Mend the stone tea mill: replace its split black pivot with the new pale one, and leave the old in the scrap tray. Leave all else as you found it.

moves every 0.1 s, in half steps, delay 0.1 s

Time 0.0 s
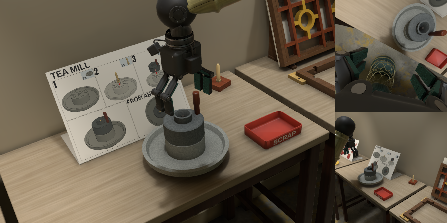C533 R495639475500600500575500566112e613552475

hold
R500504512500502500500
R501510528499504502500
R501520551498506503500
R503528573498510503500
R503532584498512503500e505528540
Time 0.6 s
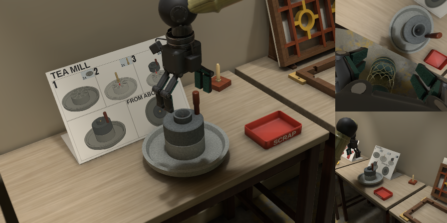C533 R495643485498600499578502563112e614555480

R502532588498512503500e505530544
R502532588497512505500
R503532589497512505500
R503532584498510503500
R503528577499510502500
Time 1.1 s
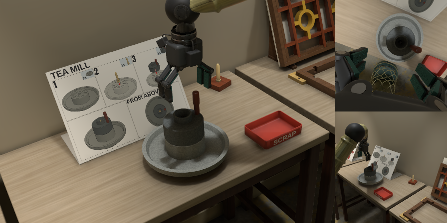C533 R496651507494600496584507554112e614562489

R501522560499508502500e502524526
R500514541501506503500
R502508522
R501502507
hold
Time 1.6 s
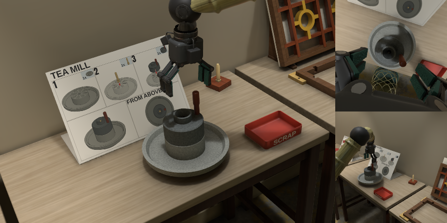C533 R496655519493600495586508550112e614567495

hold
R498504499
R498522499
R497544498
R498562499e489518517
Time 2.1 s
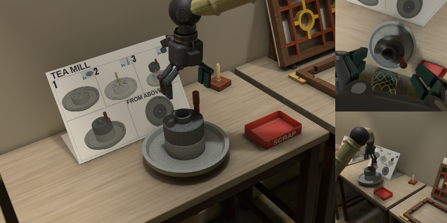C533 R496660519493600496586508550112e613568495

R498566499
R500558500
R500544500
R501530498
R501524498
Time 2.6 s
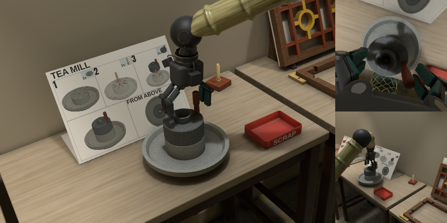C533 R496673519493600496586508550112e610571498

hold
R498504499
hold
R500500500500500500460
R500500500500500500460
R500500500500502500460
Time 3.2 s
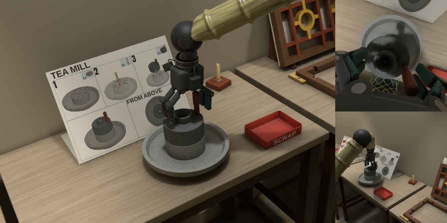C533 R496676519493600496586508550108e609572499

R501498498500502500460
R501500498500500500490
R501500498501500498490
R501500498501500498490
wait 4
R500490500
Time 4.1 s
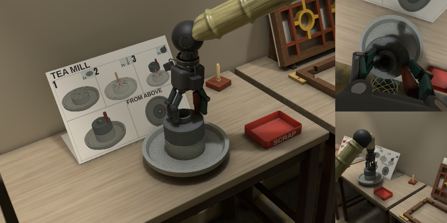C533 R496676519492600495587509549081e610572499

R500482500e504500500
R498468499e505496498
R498454499e510490494
R499438497
R499420497
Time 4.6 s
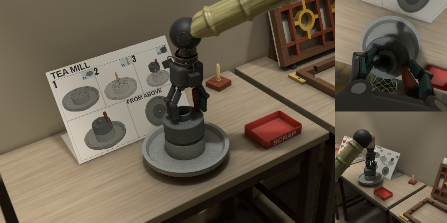C533 R496672519494600496587507549081e610571498

R501418498
R501426498
R501446498
R498458499
R499474497e509504505
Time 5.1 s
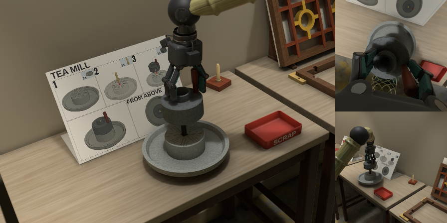C533 R496656519493600496587508549081e613567494

Re507506508
hold
hold
hold
R501488498498500503500
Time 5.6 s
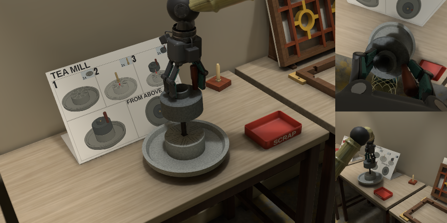C533 R496654519493600496587508549081e614567495

R493488492
R480488482
R461488467
R446488454
R438492447
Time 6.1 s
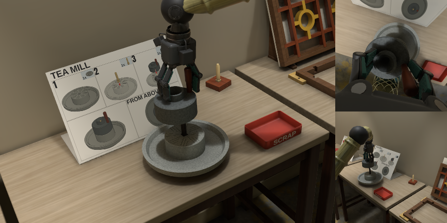C533 R488654513493600495587509549081e607566492

R435496448e438500479
R435504448e438508484
R437516449e438510484
R439522450e438510484
R440526448e435512485
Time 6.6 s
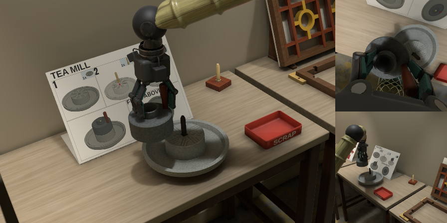C533 R472659500493600495587509549081e594567488

R440528451e436514483
R442530452e438518484
R449538456e441522488
R457546462e446524490
R467554473e455526495
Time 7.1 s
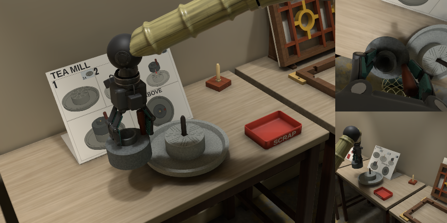C533 R457670488493600495587508549081e577572483

R479556484e464526503
R491558491e473524508
R499558497e478524511
R504550500e484522512
R503534502e490516510
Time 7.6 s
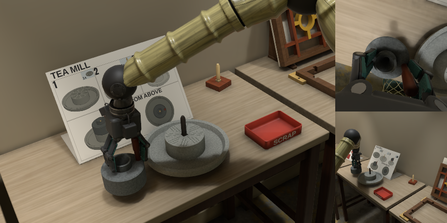C533 R452690484493600495587509549081e566580483

R504520500e492512507
R504512497e493508505
R503508499e494508506
R503506499e495506504
R503502499e495506504
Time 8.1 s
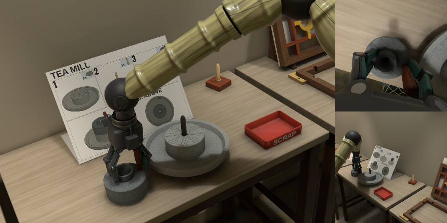C533 R452697484492600495587509549081e564582484

Re496504503
hold
hold
R500504500501500498527
hold
R500502500
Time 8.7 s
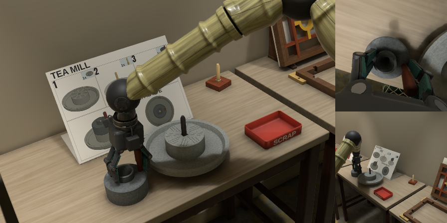C533 R453697484492600496586509549087e564582484

R501494498
R503476499
R501454498
R500428500502498501500e524474493
R503412499505496503500e531466490
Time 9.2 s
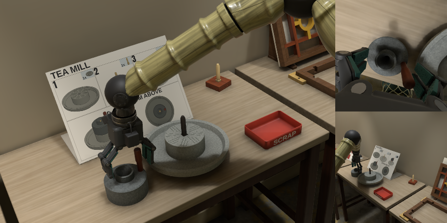C533 R453690484492600496586509549108e567579483

R507404504511490509500
R514406508518484512460
R531422518522482514460
R550442530523482515460
R568468542523482515460e591452496
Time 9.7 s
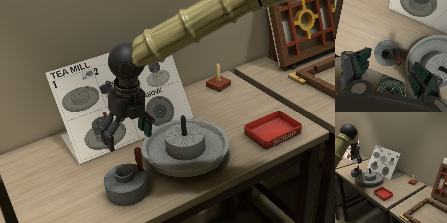C533 R458668487482598509579509561077e582564477

R581484547522482514500e598460504
R586496550522482514500e598464502
R586500550520482513500e593468497
R587502549520484513500e591472493
R586504548520484513500e586474489
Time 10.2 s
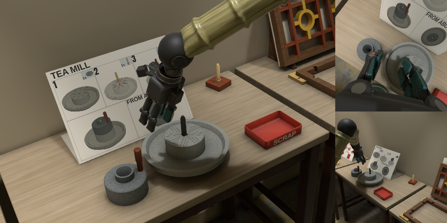C533 R479665501465591523566506575050e608555477

R582504546519486511500e577478485
R572502543517488510500
R553500532514490508500
R535500519509494505500
R517500507
